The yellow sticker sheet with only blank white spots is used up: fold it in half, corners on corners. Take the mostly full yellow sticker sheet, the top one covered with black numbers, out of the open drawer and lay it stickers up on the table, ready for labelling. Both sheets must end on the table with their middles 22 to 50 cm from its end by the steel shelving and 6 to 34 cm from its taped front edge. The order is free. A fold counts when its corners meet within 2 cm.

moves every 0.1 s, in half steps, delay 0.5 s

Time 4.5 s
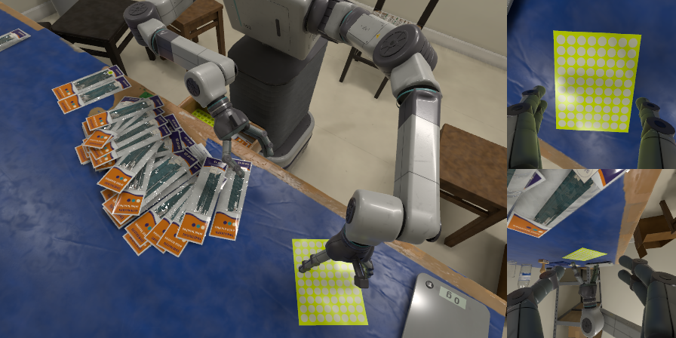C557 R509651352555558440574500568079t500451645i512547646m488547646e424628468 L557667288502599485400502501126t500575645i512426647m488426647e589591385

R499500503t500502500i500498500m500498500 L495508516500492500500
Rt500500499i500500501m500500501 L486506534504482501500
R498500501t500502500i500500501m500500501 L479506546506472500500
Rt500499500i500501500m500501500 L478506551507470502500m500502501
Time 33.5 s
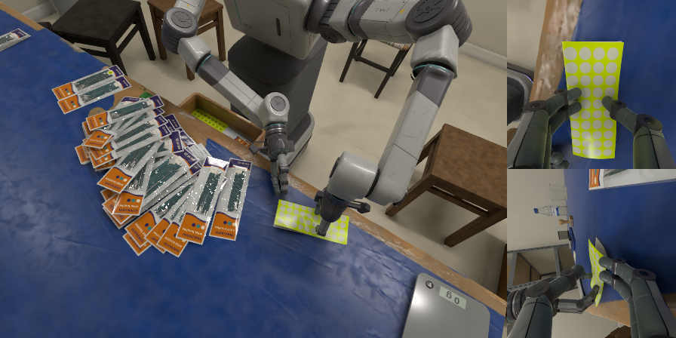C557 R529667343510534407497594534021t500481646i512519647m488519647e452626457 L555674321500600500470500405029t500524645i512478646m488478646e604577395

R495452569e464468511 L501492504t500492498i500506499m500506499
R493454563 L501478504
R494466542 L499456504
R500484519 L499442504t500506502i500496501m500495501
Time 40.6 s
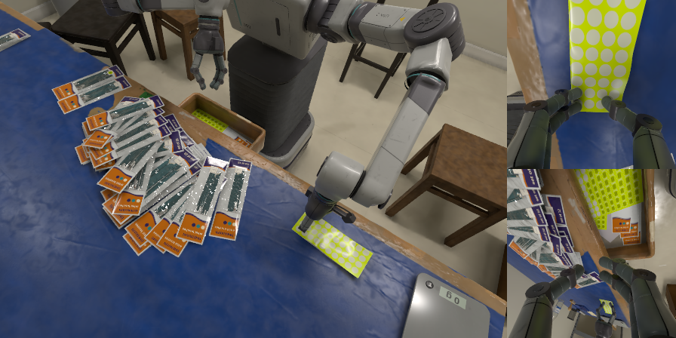C557 R473646421496587451581531549021t500481646i512519647m488519647e397621495 L550675322499600500433499426027t500523645i512479646m488479646e605583392

R406500561518528492500e485496586 L560504483499538498500t500500501
R405502564521528493500e487494590 L560504483499540498500i500497501
R407500563521526493500 L557504482499538498500m500497501
R408498561518526492500 L557504482500536500500
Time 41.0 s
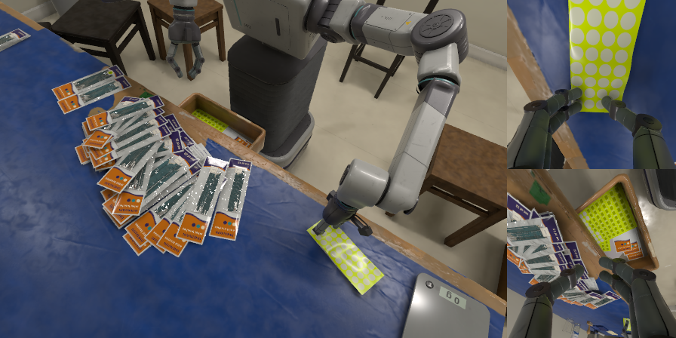C557 R454647434494593464591519536021t500481646i512519647m488519647e389621513 L561675317499600500415499447027t500523645i512479646m488479646e610587393

R406500561518528492500 L560504483502538499500
R404500562520528491500 L562504483501538497500t500501500
R406500561520528491500 L560504483499538498500
R412500559518526492500 L560504483499538498500i500497501
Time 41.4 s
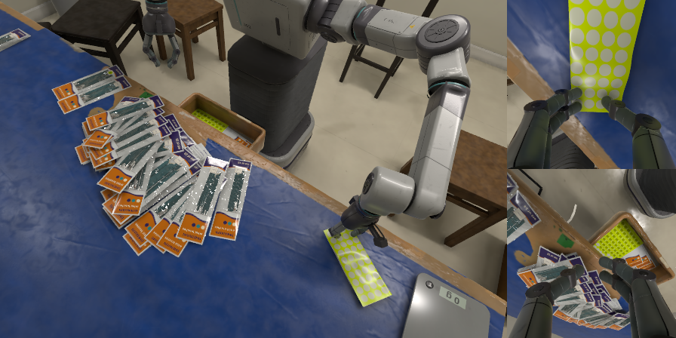C557 R432647449495598480598509517021t500481646i512519647m488519647e384619537 L574675313500600499403499474027t500523646i512478647m488478646e616591394

R443500539511516496500 L560504483500538500500
R478500515506506500500 L557504482500536500500t500501500
L548502485500532500500m500497501
L537500490499524498500
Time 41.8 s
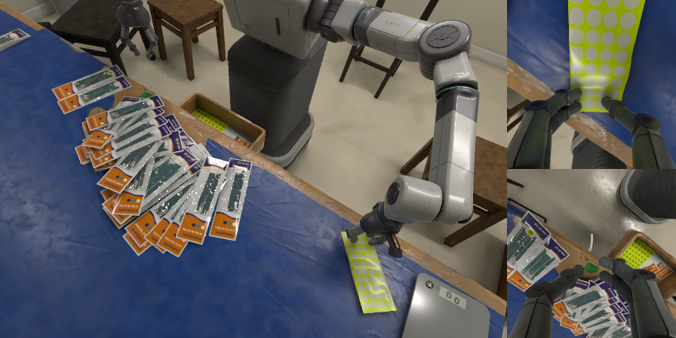C557 R415648460498600493600502501021t500481646i512519647m488519647e385619550 L583675309500600500400500497027t500523646i512478647m488478647e618594395

R501496502 L522488497499514498500
L511472503
L501454504i500499500m500499500
L495442506m500501499
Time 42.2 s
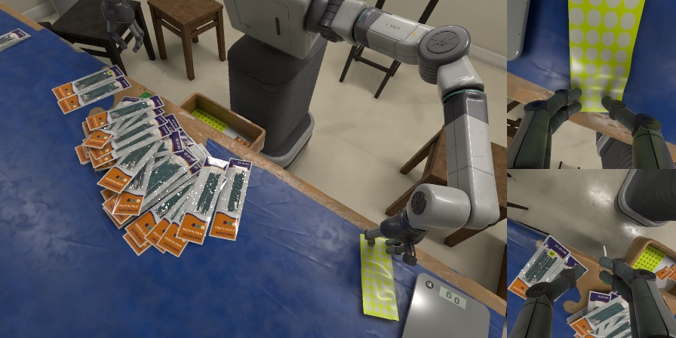C557 R405648467500600500600500491021t500481646i512519647m488519647e386618558 L594675305499600500403499523027t500523646i512478647m488478646e619597395

L487436506i500501499
L477436507498500501500t500502500i500500499m500500499
L468434506496500501500m500499500
L463436508496500501500t500502500i500498500m500498500
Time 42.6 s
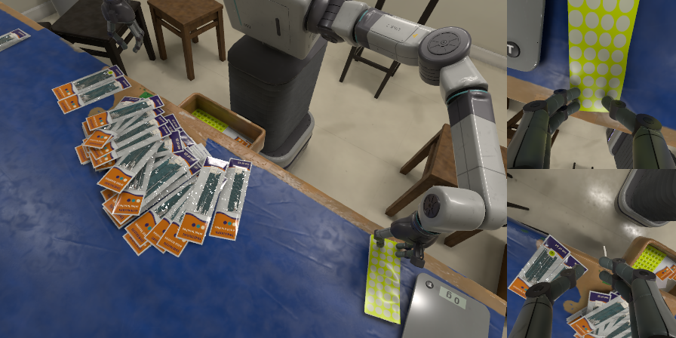C557 R405648467500600500600500491021t500481646i512519647m488519647e386618557 L598671304500600499405500531031t500523646i512476647m488476647e620596395

L459432509494500502500e489482499
L461438508494500502500t500501500
L477460507
hold
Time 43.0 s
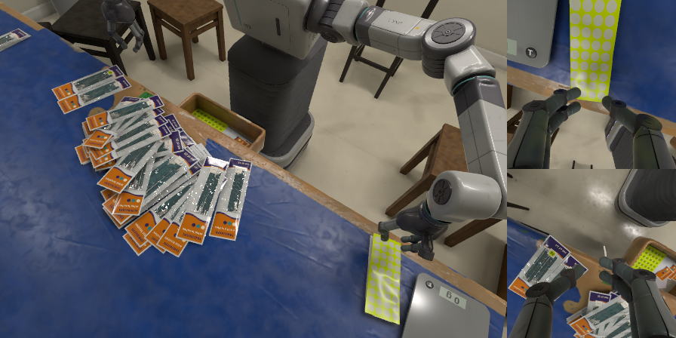C557 R405648467500600500600500491021t500481646i512519647m488519647e386618557 L594659304499600498405500531031t500525646i512477646m488476646e620591397

hold
hold
hold
hold
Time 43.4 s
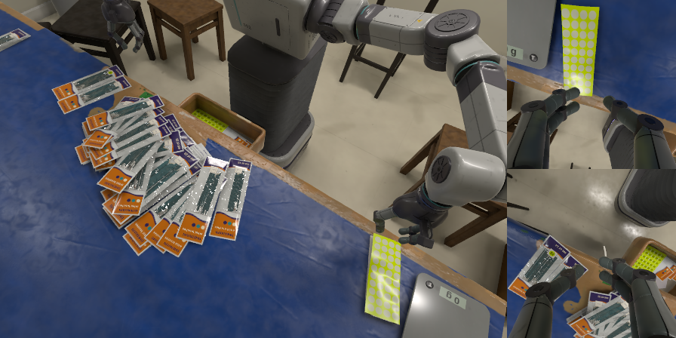C557 R405648467500600500600500491021t500481646i512519647m488519647e386619557 L587648305498600495405500531034t500526646i512475647m488475646e619589398

R501500502
hold
R501500502
hold
hold
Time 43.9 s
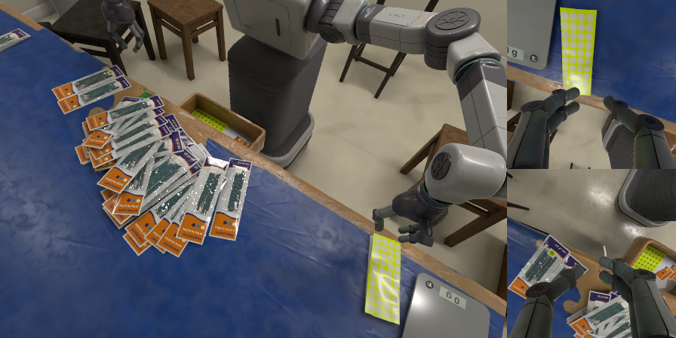C557 R405648467500600500600500491021t500481646i512519647m488519647e386619557 L587647305498600495405500531034t500526646i512475647m488475646e619588398

L512516498502500499500t500499500i500501500m500501500
L525538492t500498500m500502500
L532552490504500499500t500496499i500502500
L532552490504500499500t500498500i500502500
L531550492504500499500t500497500m500501500
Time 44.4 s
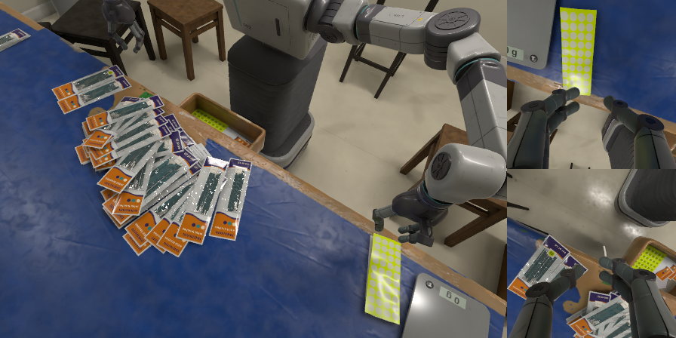C557 R405648466500600500600500491021t500481646i512519647m488519647e386619557 L587647305498600495405500531034t500526646i512475647m488475646e619588398

L529548493502500499500t500495499i500504499m500504499
L525548494501500497500t500500501i500501500m500501500
L518546496t500501500
L508544499
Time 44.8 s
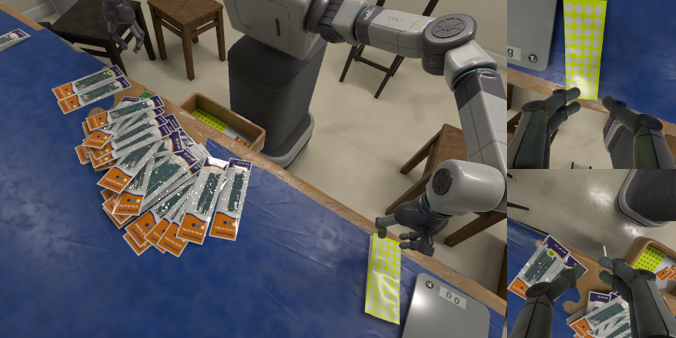C557 R405648466500600500600500491021t500481646i512519647m488519647e386619557 L593657303499600498405500531030t500523645i512477646m488477646e618592395

L503542503500500500500
L501532504t500501500
L501524504
L501510502
